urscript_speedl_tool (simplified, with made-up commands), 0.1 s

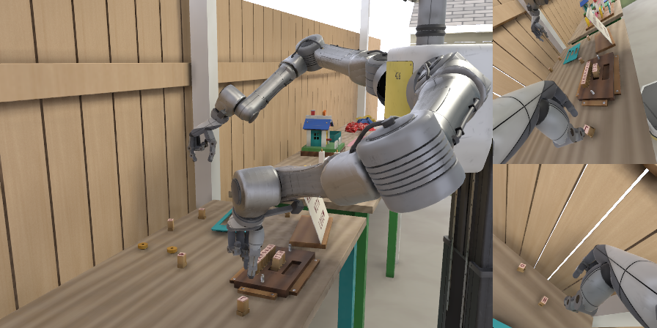R -158 320 1620, 1 100 -1, -96 1 29, 25, tips 14 22 134, 16 79 136, 7 48 80, -11 44 71. L 2 429 945, -1 100 0, 24 0 -97, 13, tips 15 -30 134, 16 -72 135, 7 -46 79, -11 -43 71. Base. Camera 543, 0 21 98, 100 1 0

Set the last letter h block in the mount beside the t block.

right: speedl(in_tool([-0.001, 0.000, 0.241, 0.00, 0.00, 0.00]), a=5)
right: rq_move(193)
right: set_thumb([0.000, 0.000, 0.000])
right: set_index([0.000, 0.000, 0.000])
right: set_middle([0.000, 0.000, 0.000])
right: set_ring([0.000, 0.000, 0.000])
left: speedl(in_tool([0.004, 0.002, -0.002, 0.00, 0.00, 0.00]), a=5)
left: rq_move(221)
left: set_thumb([0.000, 0.000, 0.000])
left: set_index([0.000, 0.000, 0.000])
left: set_middle([0.000, 0.000, 0.000])
left: set_ring([0.000, 0.000, 0.000])
set_base([0.000, 0.000, 0.00])
